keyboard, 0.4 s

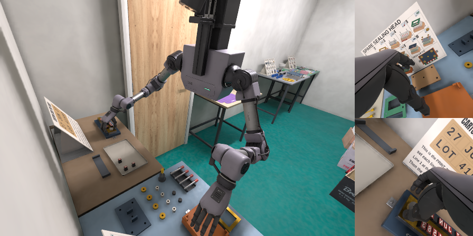R -432 734 1010, 0 100 0, -69 0 -73, 51, tips 16 13 125, 23 79 125, 5 79 126, -11 40 66, -27 38 60. L 148 596 344, 0 100 0, 69 0 72, 96, tips 15 12 123, 26 -105 124, 5 -106 125, -16 -106 122, -40 -102 103. Base. Camera 795, 4 51 86, 100 -8 0

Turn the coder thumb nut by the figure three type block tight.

R> d1 f1 w9 q15 x1
